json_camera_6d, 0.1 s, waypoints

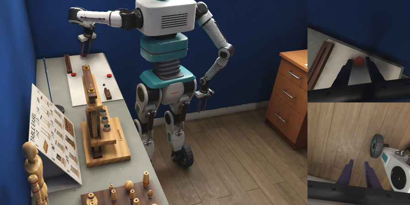R 362 57 2271, -3 84 54, -89 22 -39, 36. L -516 -368 2206, -30 64 70, 66 -39 64, 46. Base. Camera 1728, 3 -84 -54
{"right": {"position": [0.362, 0.057, 2.271], "rotation": [0.450, 0.492, -0.745, -0.892, 0.221, -0.394], "gripper": 0.036}, "left": {"position": [-0.516, -0.368, 2.206], "rotation": [-0.687, -0.658, 0.308, 0.661, -0.389, 0.641], "gripper": 0.046}, "base": [0.000, 0.000, 0.000]}

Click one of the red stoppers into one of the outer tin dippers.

{"right": {"position": [0.362, 0.057, 2.271], "rotation": [0.450, 0.492, -0.745, -0.892, 0.221, -0.393], "gripper": 0.036}, "left": {"position": [-0.516, -0.365, 2.208], "rotation": [-0.688, -0.656, 0.310, 0.662, -0.391, 0.640], "gripper": 0.046}, "base": [0.000, 0.000, 0.000]}
